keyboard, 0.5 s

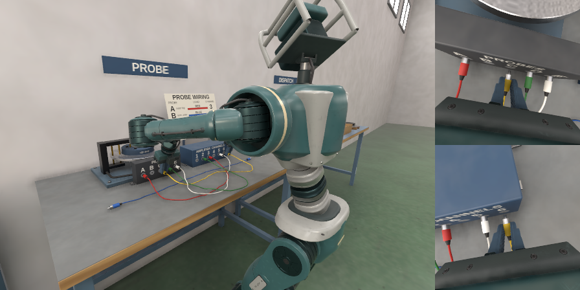R 73 388 1266, -30 91 30, 72 0 70, 14. L -261 385 947, -28 91 30, 72 0 69, 13. Base. Camera 436, 0 26 97, 100 -1 0

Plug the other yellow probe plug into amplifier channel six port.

R> a10 w10 x14 L> a10 w9 x7
